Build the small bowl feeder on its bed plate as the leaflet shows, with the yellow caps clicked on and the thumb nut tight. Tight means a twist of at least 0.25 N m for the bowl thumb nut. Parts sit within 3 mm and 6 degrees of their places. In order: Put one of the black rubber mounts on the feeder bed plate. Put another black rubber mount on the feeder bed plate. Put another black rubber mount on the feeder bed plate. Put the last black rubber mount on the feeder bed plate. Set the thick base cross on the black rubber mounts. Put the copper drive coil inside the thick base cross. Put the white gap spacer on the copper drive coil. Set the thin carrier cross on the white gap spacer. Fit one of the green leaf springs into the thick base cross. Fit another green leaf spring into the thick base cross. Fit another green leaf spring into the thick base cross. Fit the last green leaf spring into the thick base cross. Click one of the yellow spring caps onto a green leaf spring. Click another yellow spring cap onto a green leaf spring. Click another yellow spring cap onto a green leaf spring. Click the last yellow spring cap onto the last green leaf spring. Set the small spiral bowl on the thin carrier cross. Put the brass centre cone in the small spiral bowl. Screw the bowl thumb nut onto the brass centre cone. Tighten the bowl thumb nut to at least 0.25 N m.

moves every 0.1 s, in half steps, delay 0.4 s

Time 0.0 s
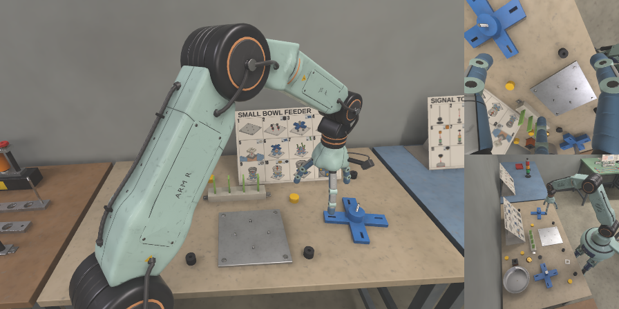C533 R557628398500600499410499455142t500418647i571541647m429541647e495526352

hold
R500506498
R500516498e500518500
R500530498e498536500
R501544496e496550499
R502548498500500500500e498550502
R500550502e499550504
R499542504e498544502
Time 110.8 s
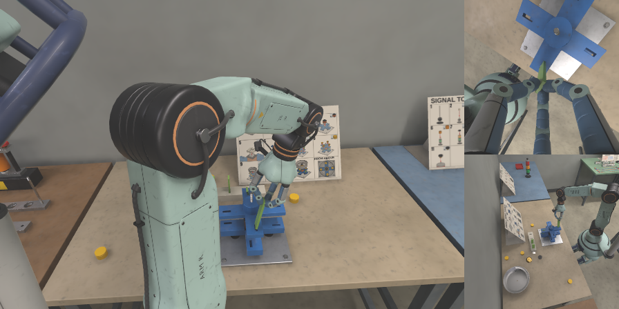C533 R514625384472596499596528504002t500489646i506506644m495506644e480536321

R490546500
R490548498
R490544498
R490536498
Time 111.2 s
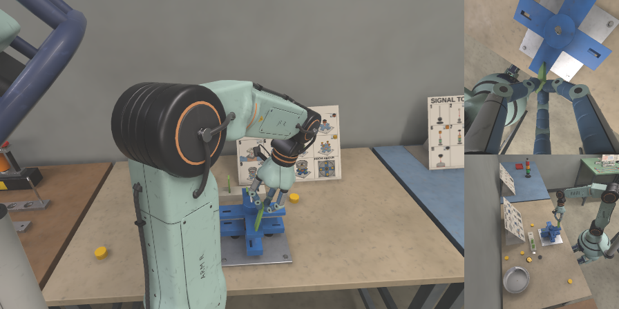C533 R513629383472596499596528504002t500489646i506506644m495506644e480536322

R492528499
R494524499t500517490m514486488
R494522499m516488488
R496514499
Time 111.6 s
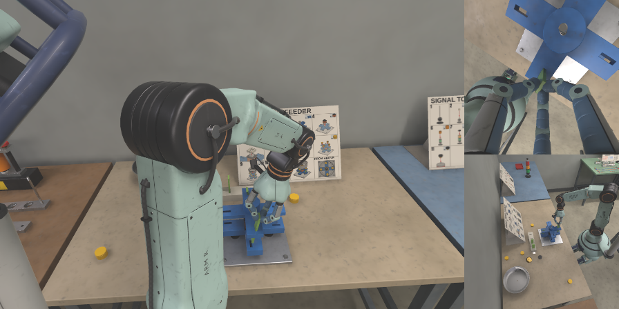C533 R511639383472596498596528504002t500489646i506506644m495506644e482536324

R500504500
hold
hold
Rt500513493i489492492m512491491
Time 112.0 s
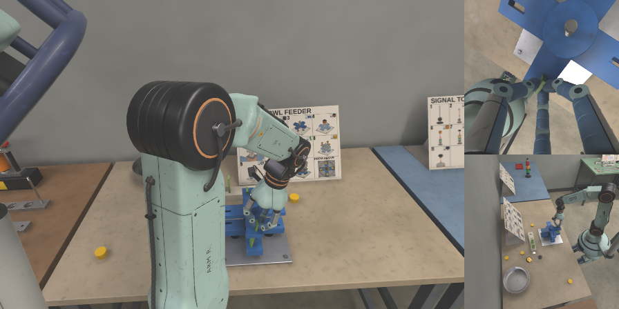C533 R510645383472596499596528504002t500489646i506506644m495506644e483537326

Rt500504498i496497498m504497498
Rt500499500i501500500m499500500
Rt500497500i503502500m497501500
Rt500496500i504502500m496502500
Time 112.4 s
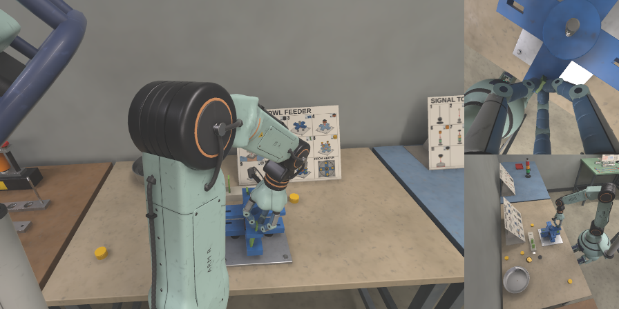C533 R510645383472596499596528504002t500489646i506506644m495506644e483537326

Rt500490499i508504501m490504501
Rt500492500i509503502m489504502
Rt500495500m490503502
Ri506502502m492503502
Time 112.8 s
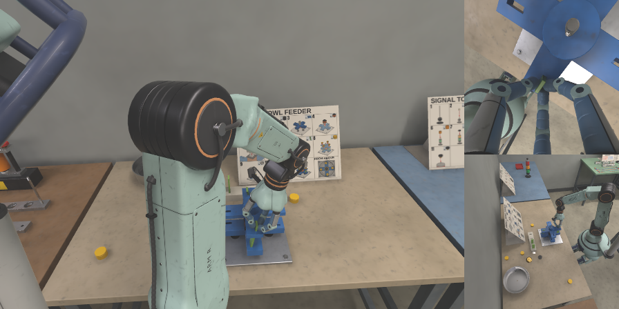C533 R510645383472596499596528504007t500486647i508507644m493507645e483537326

Ri506502502m493503502
R500498500m494503502
R506480501i505502501
R511456504i504502501
